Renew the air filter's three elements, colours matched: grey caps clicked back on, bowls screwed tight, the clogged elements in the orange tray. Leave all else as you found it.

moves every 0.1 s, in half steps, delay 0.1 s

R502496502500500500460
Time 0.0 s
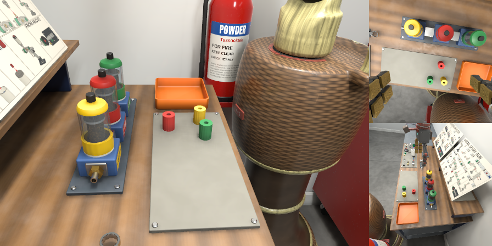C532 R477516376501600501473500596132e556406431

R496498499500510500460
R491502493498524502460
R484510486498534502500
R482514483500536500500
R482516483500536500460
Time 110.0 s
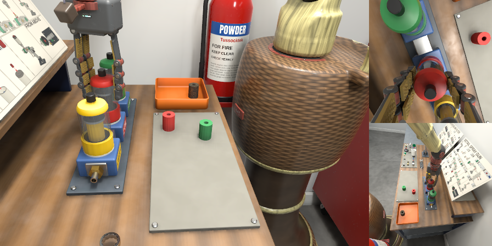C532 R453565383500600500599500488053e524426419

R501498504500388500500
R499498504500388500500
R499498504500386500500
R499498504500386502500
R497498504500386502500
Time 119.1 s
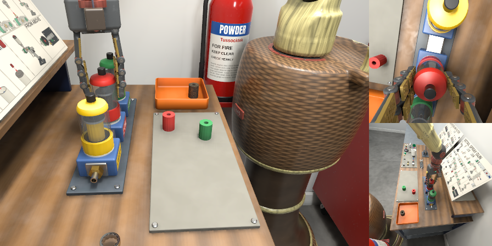C532 R453564383501600501409501458052e524426419

R502498498498386502500
R502498498498386502500
R502498498498394502510
R502498498498432502508
hold
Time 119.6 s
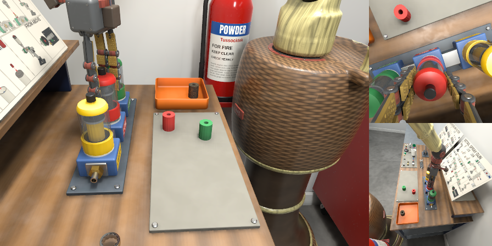C532 R453564383500600501488501401052e524426419

R502498500498496502500
hold
hold
R501496504500508500500
R501496504500546500500
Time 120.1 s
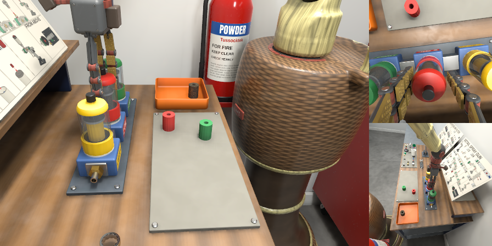C532 R453564383500600500500500400061e525426419

R502496502498588500500
R502496502498610500500
R502496502500614500500
R500496502500614500500
R500498502498614500500
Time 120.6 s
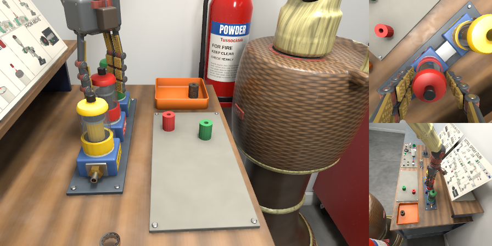C532 R453564383500600500433500426060e525426419

R501498504498612500500
R503496505500612500500
R501496504500614500500
R502496502500614500500
R502498502498614500500
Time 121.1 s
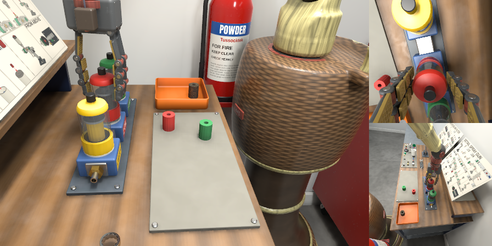C532 R453564383500600500402500519060e525426419

R502496502498612500500
R503496505498612500500
R501496504500614500500
R504498503500614498500
R502496500498614500500
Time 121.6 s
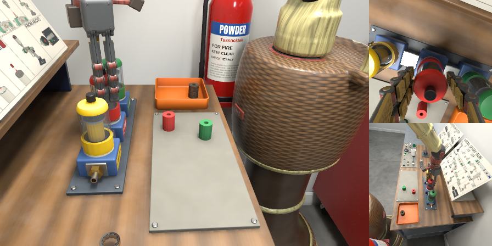C532 R453564383500600500466500594060e525426419

R502496502498614500500
R503496505498612500500
R504498503500612500500
R502496500500614500500
R502496500498614500500
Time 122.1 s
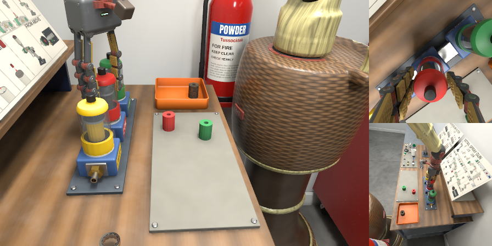C532 R453564383500600500563500578060e525426419

R502496502498614500500
R502498502498612500500
R500496502500612500500
R502496502500614500500
R502496502500606500500
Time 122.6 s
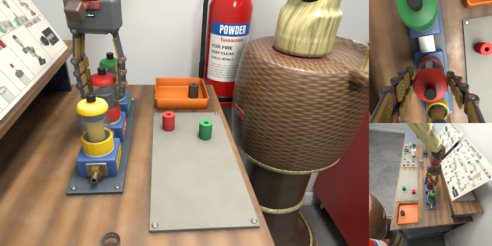C532 R453564383500600500599500487060e525426419

R502498502498568500500
hold
R502496502500504500500
R502496502500500500481
hold
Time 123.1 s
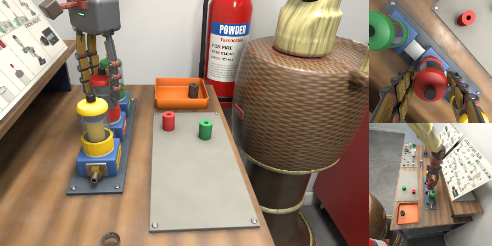C532 R453564383500600500580500440060e525426419

hold
hold
hold
hold
hold
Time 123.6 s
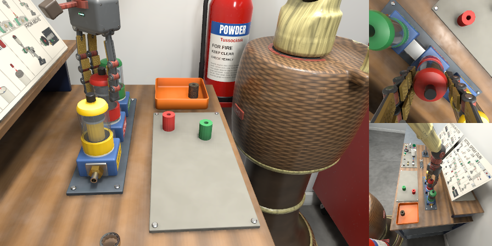C532 R453564383500600500580500440053e525426419

hold
hold
hold
hold
hold
R502496502500456500500
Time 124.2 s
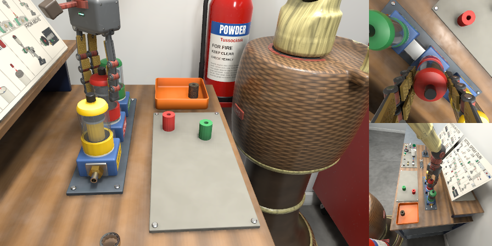C532 R453564383500600500580500440052e525426419

R504496503500414500500
R502496502500394502500
R501496504500394502500
R501496504500394502500
R499496504500394502500
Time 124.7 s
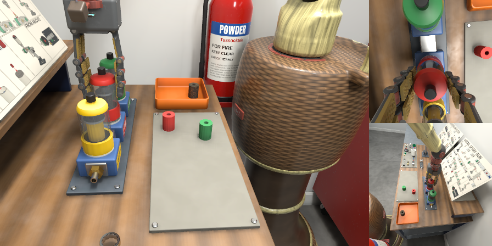C532 R453564383501600500599499513052e525426419

R499496504500394502500
R499494504500394502500
R497494504500392502500
R497494504500392502500
R498494502500394502500
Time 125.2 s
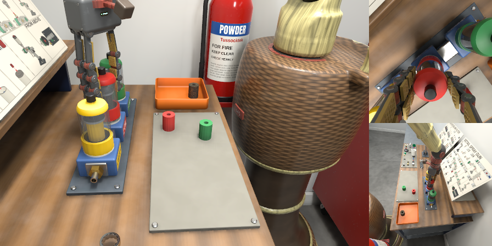C532 R454564383501600500545499589052e525426419

R496494501500394502500
R496494501500394502500
R496494501500394502500
R496494499500394502500
R496494499498392502500
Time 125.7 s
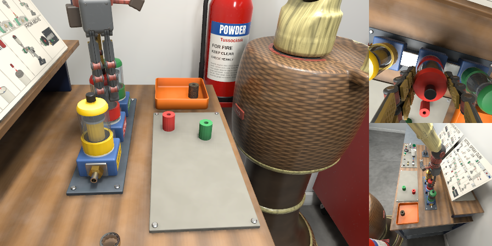C532 R454564383501600501453500588052e524427419

R496494499498392502500
R496494497498394502500
R496492497498394502500
R496492497498400502500
R498490498498436502500
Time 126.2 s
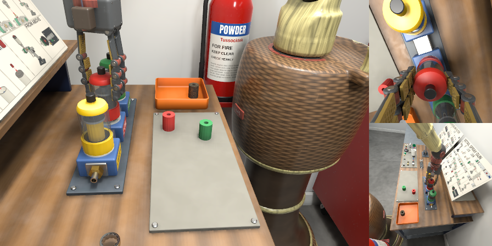C532 R453564383501600501401501511053e525427419

R500488500498476502500
hold
hold
hold
hold
R502484502500508500500
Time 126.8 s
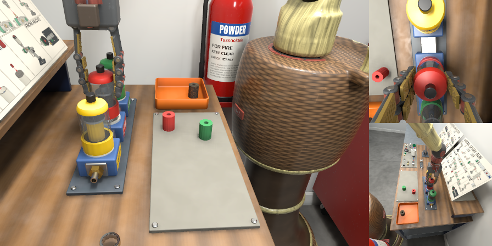C532 R453563383500600500400500492052e525426420

R502466502500516500500
R502440502500520500500
R504420503500520500500
R502414502500520500500
R506424501500518500500
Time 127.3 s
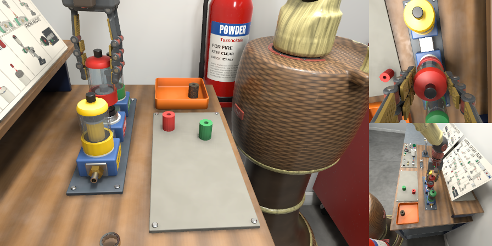C532 R453550383500600500400500507052e532420423

R517446494500518498500
R530468488500520498500
R551494479500520500500
R571516472500520500500
R583534467500520500500
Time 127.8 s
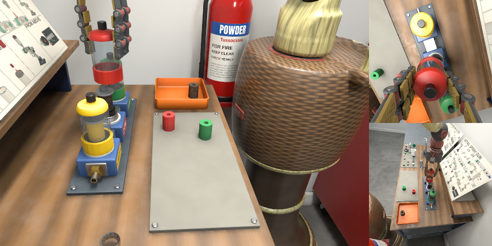C532 R459541380500600500403500522052e538417424

R586548466498518500500
R583560467498518498500
R577566469498520498500
R571572472498520500500
R564578475498518500500
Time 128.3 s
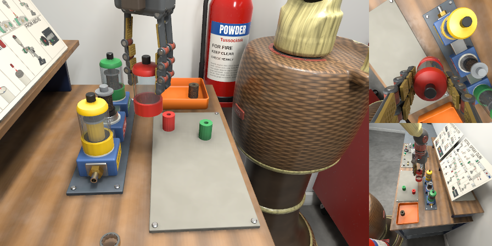C532 R482557370500600501409500541052e544418417

R549576483498518500500
R532570490498520498500
R512550498498520500500
R504532503498520500500
R501516504498520500500
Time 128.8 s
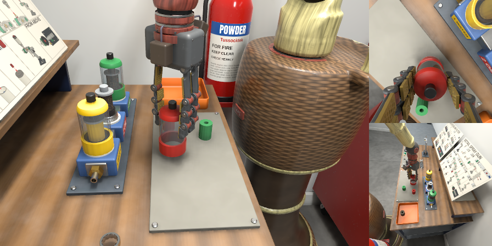C532 R491574366500600501417500555052e540424411

R502512502500518500515
R502504502500510500500
hold
hold
R500498502500500500500
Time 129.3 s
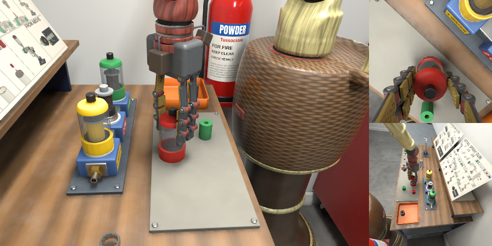C532 R491577366500600500424500565054e539425410

hold
hold
hold
R502482502500510500500
R502464502500520500465
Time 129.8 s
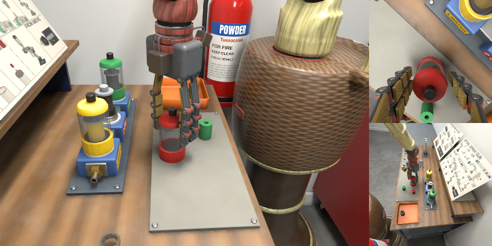C532 R491577366500600500424500565068e539425410

R502438502498524502500
R501420504498524500500
R497414504500524500500
R491422507502524498500
R469436516502524498500
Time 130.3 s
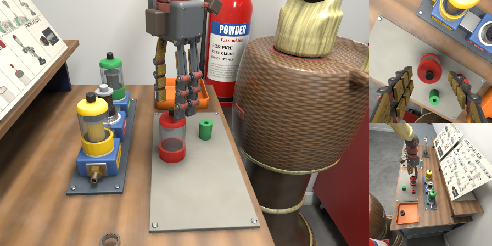C532 R490560367500600500440500580063e546418417

R446444527500524500500
R422460539500524500500
R406472547500524500500
R400490548500524500500
R400504546502524500500
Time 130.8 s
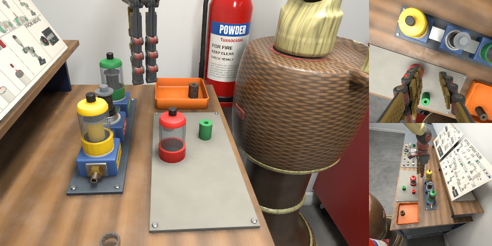C532 R472549375500600499459501591033e543416422

R413522544502524500500
R428532536502522502500
R456538524500522502500
R480538511500524502500
R495530505500524502500
